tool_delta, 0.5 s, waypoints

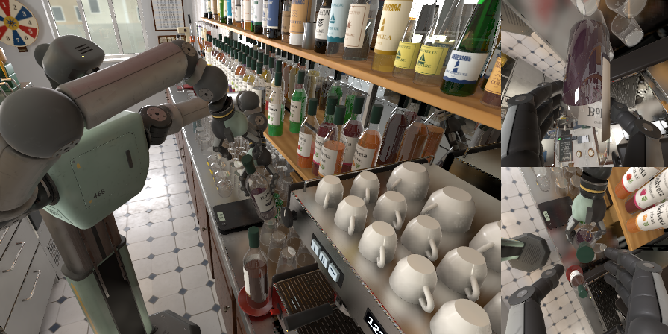R -23 373 701, 27 90 34, 96 -29 0, 62, tips 0 -41 145, 23 39 147, 0 39 147, -23 39 147. L 33 561 774, 4 80 -60, 96 -20 -20, 62, tips 0 41 144, 23 -39 147, 0 -39 147, -23 -39 147. Camera 850, 0 52 86, 100 0 0

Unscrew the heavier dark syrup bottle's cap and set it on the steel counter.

R509497539501497504501t500500500i500500500m500500500r500500500 L500500497500500500486t500467491i500521496m500522496r500523495
